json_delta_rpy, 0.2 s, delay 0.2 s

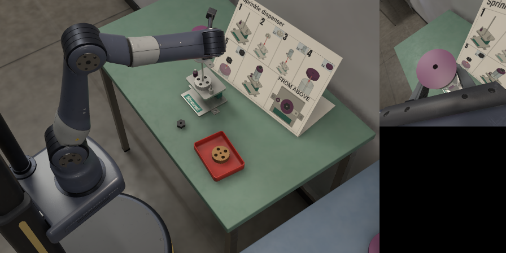R 557 -49 268, 38 61 -70, 85 -53 -1, 56. Camera -181 -878 1361, 37 46 -81, 73 -68 -5

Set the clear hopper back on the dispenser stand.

{"arm": {"position": {"x": -0.6, "y": 0.4, "z": -12.1}, "grip": 0.42}}
